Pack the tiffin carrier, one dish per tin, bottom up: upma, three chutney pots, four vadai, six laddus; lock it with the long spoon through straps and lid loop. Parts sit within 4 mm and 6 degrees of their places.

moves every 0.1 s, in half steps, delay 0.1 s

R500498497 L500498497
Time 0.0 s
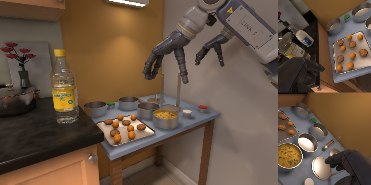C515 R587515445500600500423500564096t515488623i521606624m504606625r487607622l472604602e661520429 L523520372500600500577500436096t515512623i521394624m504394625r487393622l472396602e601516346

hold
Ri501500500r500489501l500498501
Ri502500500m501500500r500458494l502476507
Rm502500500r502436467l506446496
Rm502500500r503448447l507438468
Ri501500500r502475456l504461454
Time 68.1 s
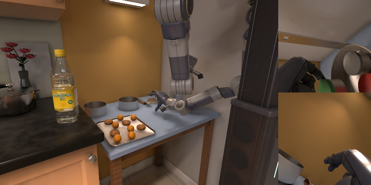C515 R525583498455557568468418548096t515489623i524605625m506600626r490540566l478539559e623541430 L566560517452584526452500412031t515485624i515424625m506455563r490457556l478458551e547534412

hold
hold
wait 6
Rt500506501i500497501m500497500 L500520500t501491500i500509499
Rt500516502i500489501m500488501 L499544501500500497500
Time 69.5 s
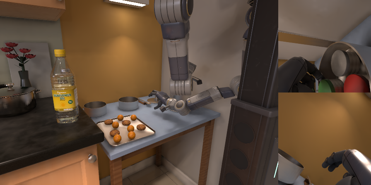C515 R525583498455557568468418548073t515505625i524592625m506593625r490540566l478539559e623541430 L565571517453584526452500412031t516485625i515424625m506455563r490457556l478458551e545535411

Rt500516500i500487500m500488500 L501510499
Ri500489500m500488500
Rt500509500i500488500m500488500
Rt500501500i500489500m500488500
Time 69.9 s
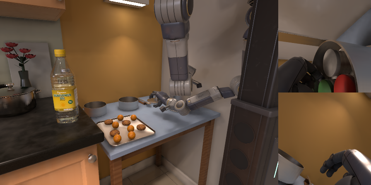C515 R525583498455557568468418548043t515521625i524578625m506579625r490540566l478539559e623541430 L566575517453584526452500412031t516485625i515424625m506455563r490457556l478458551e545535411

Rt500502500i500494500m500495500 L499498499
Rt500499500i500499500m501500500
Rt500506499i500498499m500499499r500500499l501500499
Rt500503500i500498500m500497500r499500500l501500500
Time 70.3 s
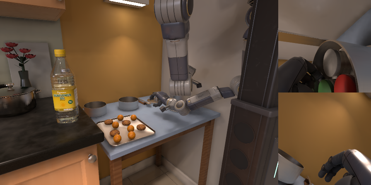C515 R525583498455557568468418548030t515523625i524568625m506569625r490540566l478539559e623541430 L565575518453584526452500412031t516485625i515424625m506455563r490457556l478458551e545535411

Rt500503500i500498500m500498500 Lt499491499
Rt500506499i499496500m500496500r500501498l500500498
Rt499500500i499500500m500499500r501500500l500500501
Rt500499500i500501500r500500501l500500501
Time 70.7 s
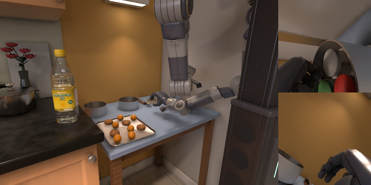C515 R525583498455557568468418548024t515528624i524566625m506567625r490540566l479539559e623541430 L565575518453584526452500412031t515485625i515424625m506455563r490457556l478458551e545535411

Rm500501500 Lt500495500i501504500
Lt501500500i500501500
Lt500502500i500499500
Lt500503500i500497500
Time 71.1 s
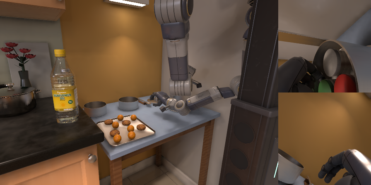C515 R525583498455557568468418548025t515527624i524567625m506566625r490540566l479539560e623541430 L565575518453584526452500412032t515486625i515423626m506455563r490457556l478458551e545535411

L500486497t500504500i500496500
L500462497t500506500i500492500m500501503r500501502l500501501
L500442500t500504500i500494500m500501506r500503503l500500503
L500432503501500499500m500500507r500502506l500501504e513494510
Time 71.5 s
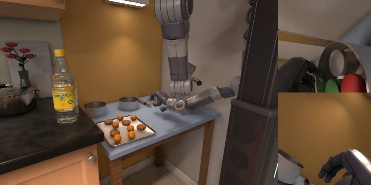C515 R525583498455557568468418548025t515527624i524567625m506567625r490540566l479539560e623541430 L565569517453584526452500412040t515491625i515417626m507456564r490458557l478459552e545535411

R490490501496498499500 L497422511506498494500m500500506r500501504l501503504e515490513
R477474508492498494500 L492410524509494489500t500499500m500500506l501502505
R461456518486496488500 L484404529510490485500r500500502
R447446523479494484500 L473408526509486483500r500500502
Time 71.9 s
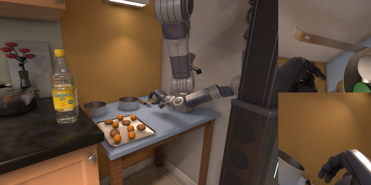C515 R521579500456562565465421551025t515527624i524567625m506567625r490540566l479539560e623541431 L564551522457586529455507411042t515492625i515415626m507456572r490459562l479461557e548533414

R437444524478494483500 L454416513509486483500r500500502l500500502
R429452521476492481500 L432424499510486485500r500500502
R423472518475492480500 L415438484510486485500r500500502
R423496516475492480500 L407450476510486485500r500500502
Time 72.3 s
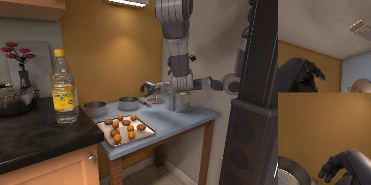C515 R507569505462577551453437561025t515527624i524567625m506567625r490540566l479539560e615539436 L553534524465588531466519408041t515492625i515415626m506456574r490459564l478461560e548531419

R435518513475492480500 L403460468509484486500
R452536510475494483500 L402466467506482486500
R470542507480496485500 L403474466504482487500e486506494
R487536504485496490500 L400482466504482487500e487506496
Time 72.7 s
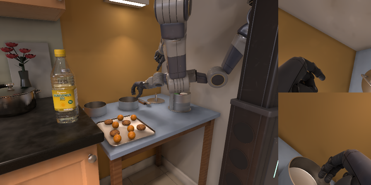C515 R494575507472590534442456569025t515527624i524567625m506567625r490540566l479539560e600532446 L532526518471590532480528406041t515492625i515415626m506456574r490460566l478461560e543533416

R499522501490496493500 L400492466502482487500
R503508500 L399500467502482487500
R503502497500500500500 L399510470499482487500
L399520473497480486500
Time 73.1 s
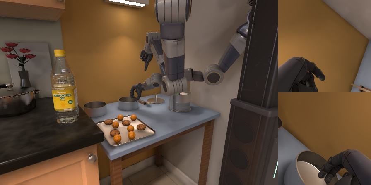C515 R493579508475593528439463570025t515527624i524567625m506567625r490540566l479539560e596530449 L509525511476592530496530405041t515492625i515415626m506456574r490460566l478461560e539535415

L401530476497480486500
L406540477497480486500
L408544477495482486500
L410548479495482486500e484492518
